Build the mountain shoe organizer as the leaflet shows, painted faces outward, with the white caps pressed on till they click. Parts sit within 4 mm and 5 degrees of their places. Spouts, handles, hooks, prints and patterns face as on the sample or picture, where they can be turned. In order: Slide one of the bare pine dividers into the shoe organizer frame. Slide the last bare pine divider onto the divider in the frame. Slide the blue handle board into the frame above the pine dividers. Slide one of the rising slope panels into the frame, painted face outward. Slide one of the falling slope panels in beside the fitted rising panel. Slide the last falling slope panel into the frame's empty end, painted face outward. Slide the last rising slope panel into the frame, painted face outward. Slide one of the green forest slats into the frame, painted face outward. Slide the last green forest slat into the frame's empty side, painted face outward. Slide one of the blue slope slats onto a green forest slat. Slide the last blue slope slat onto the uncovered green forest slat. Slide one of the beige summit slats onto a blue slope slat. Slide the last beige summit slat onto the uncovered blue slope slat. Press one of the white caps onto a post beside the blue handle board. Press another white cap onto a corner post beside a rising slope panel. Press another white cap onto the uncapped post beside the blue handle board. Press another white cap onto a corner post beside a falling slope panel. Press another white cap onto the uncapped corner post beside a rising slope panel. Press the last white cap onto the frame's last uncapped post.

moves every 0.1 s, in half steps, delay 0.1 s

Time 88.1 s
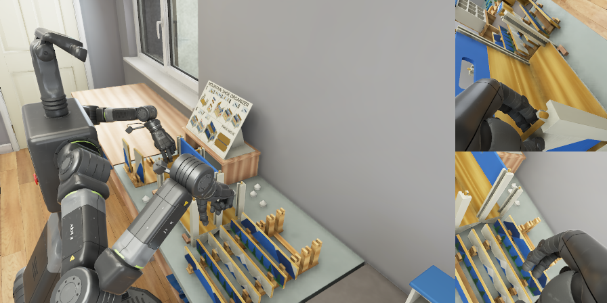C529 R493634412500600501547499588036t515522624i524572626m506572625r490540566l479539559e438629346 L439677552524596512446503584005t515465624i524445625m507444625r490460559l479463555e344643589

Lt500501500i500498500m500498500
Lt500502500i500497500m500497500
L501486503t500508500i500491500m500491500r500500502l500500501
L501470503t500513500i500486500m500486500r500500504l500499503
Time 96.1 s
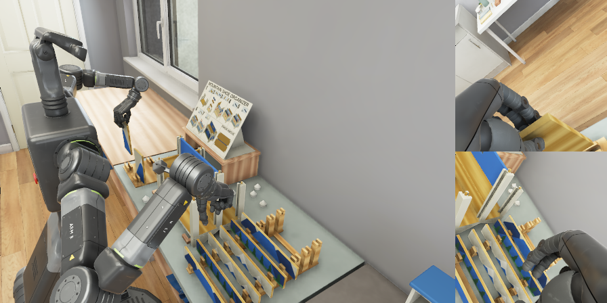C529 R493634412500600500547499588036t515522624i524572626m506572625r490540566l479539559e438630346 L377660607501600500583500556003t515464624i524446625m505446625r490460562l481465558e330598594

L535406472500488500500e527424490
L556410457499480502500
L572426441499476502500e546458497
L585442432500472500500e552480503
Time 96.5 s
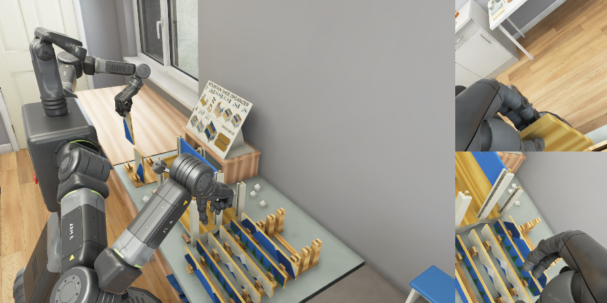C529 R493634412500600501547499588036t515522624i524572626m506572625r490540566l479539559e438629346 L383643602501600500578500562003t515464624i524446625m505446625r490460562l481465558e335584592

L587448428500470500500
L587448428498470499500
L587448428498470499500e559474495
L588446427498470499500
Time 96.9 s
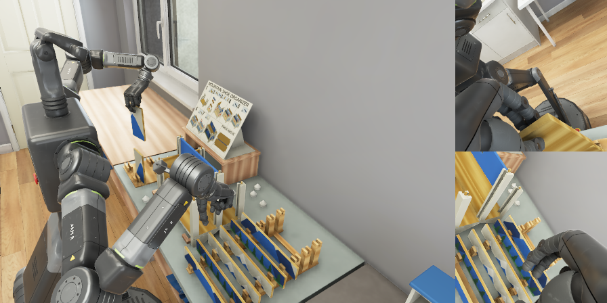C529 R493634412500600500547499588036t515522624i524572626m506572625r490540566l479539559e438630346 L400632588500600500565500576003t515464624i524446625m505446625r490460562l481465558e345579592

L588448427498470499500
L587448428498470499500e560480489
L587448428501470498500e562478486
L587448428501470498500e561478483
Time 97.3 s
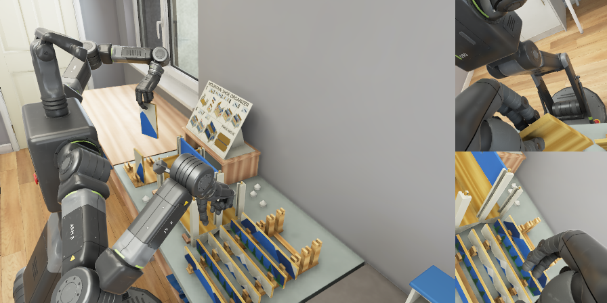C529 R493634412500600501547499588036t515522624i524572626m506572625r490540566l479539559e438630346 L416622574500600500549500587003t515464624i524446625m505446625r490460562l481465558e357574590

L587448428499470497500e562480481
L588456427498470499500e565488480
L591464426498468499500e569502483
L592476424498468499500e571516486
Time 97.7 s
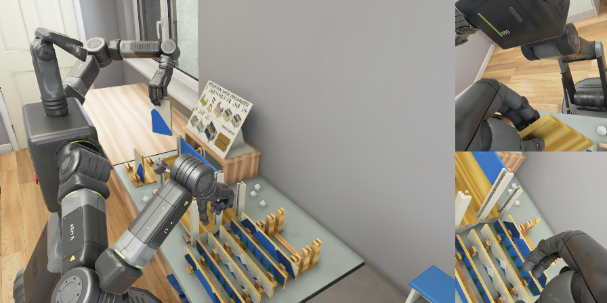C529 R493634412500600501547499588036t515522624i524572626m506572625r490540566l479539559e438630346 L433612559500600500531500595003t515464624i524446625m505446625r490460562l481465558e369570586

L593486425499468497500e575528487
L593494425499468497500e579532484
L594498423501466498500e581536478
L593498422499466497500e577530472
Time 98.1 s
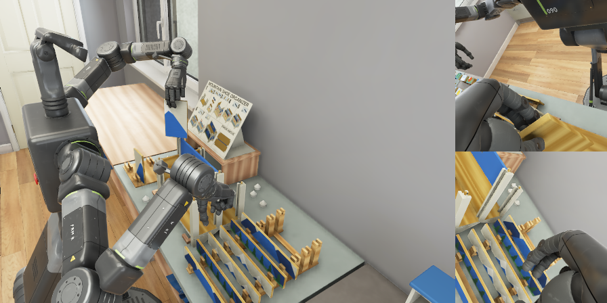C529 R493634412500600501547499588036t515522624i524572626m506572625r490540566l479539559e438630346 L451609544500600500510500600003t515464624i524446625m505446625r490460562l481465558e384574583

L594500421499466497500
L594500423499466497500
L594498423501466498500e566486439
L594498423501466498500e565486434
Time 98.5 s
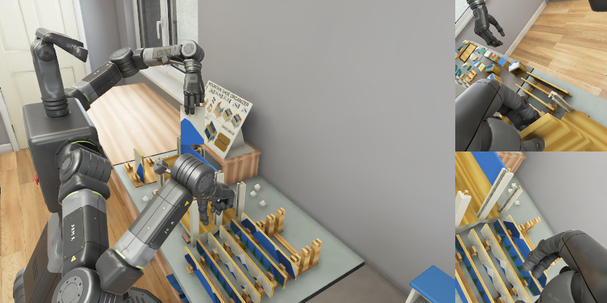C529 R493634412500600501547499588036t515522624i524572626m506572625r490540566l479539559e438630346 L470608529500600500488500599003t515464624i524446625m505446625r490460562l481465558e399577575

L593498422501468498500e568496429
L592500424499468497500e567506426
L592502424499468497500e563504417
L589504429502468497500e559506412
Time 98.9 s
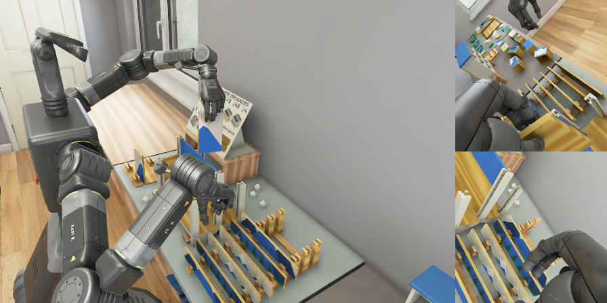C529 R493634412500600501547499588036t515522624i524572626m506572625r490540566l479539559e438629346 L488608513499600500466500594003t515464624i524446625m505446625r490460562l481465558e412576562

L584506433502470497500e558514411
L564512447501476498500
L543514467499484497500
L519512488
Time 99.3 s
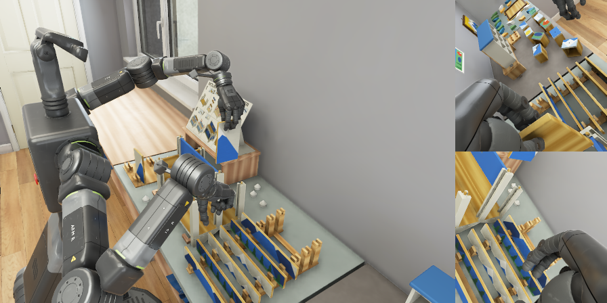C529 R493634412500600501547499588036t515522624i524572626m506572625r490540566l479539559e438629346 L504610499500600500449500586003t515464624i524446625m505446625r490460562l481465558e423578546

hold
L498500503
hold
hold
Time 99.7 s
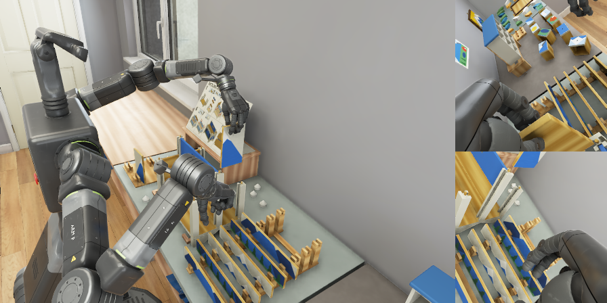C529 R493634412500600501547499588036t515522624i524572626m506572625r490540566l479539559e438629346 L507611498501600500446501584003t515464624i524446625m505446625r490460562l481465558e424579543

hold
hold
L495496504
L492496505
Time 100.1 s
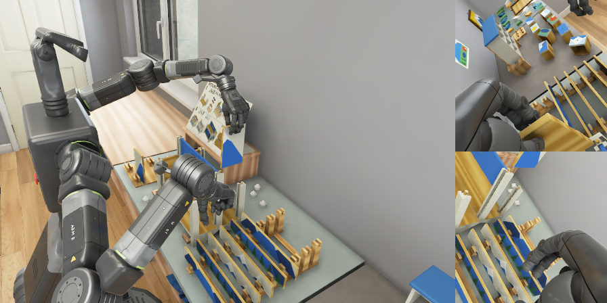C529 R493634412500600501547499588036t515522624i524572626m506572625r490540566l479539559e438629346 L507612497501600500446500584003t515464624i524446625m505446625r490460562l481465558e424579543

hold
hold
L497498501
hold
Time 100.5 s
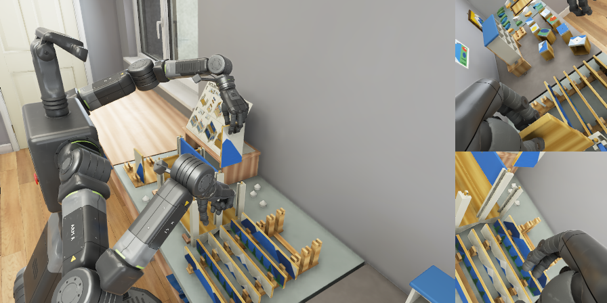C529 R493634412500600501547499588036t515522624i524572626m506572625r490540566l479539559e438629346 L507611498501600500446501584003t515464624i524446625m505446625r490460562l481465558e424579544

L497500501
L497508501499502497500
L497518501
L499524502499502497500
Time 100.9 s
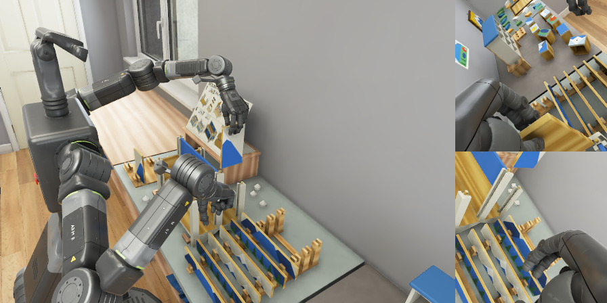C529 R493634412500600501547499588036t515522624i524572626m506572625r490540566l479539559e438629346 L507613497502600500447501585003t515464624i524446625m505446625r490460562l481465558e424579544

L499526502499502497500
L497526501
L497532501
L496548500
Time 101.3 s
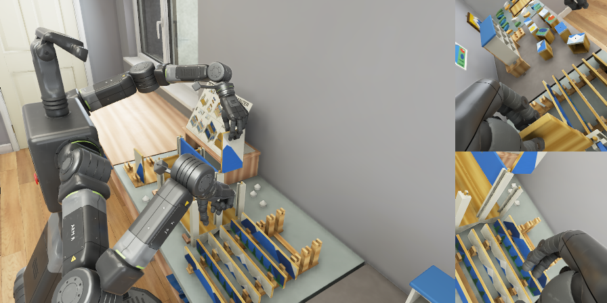C529 R493634412500600501547499588036t515522624i524572626m506572625r490540566l479539559e438629346 L507618497503600499448502585003t515464624i524446625m505446625r490460562l481465558e424582547

L495566501e502528515
L495578501
L496574500e505546515
L497558501
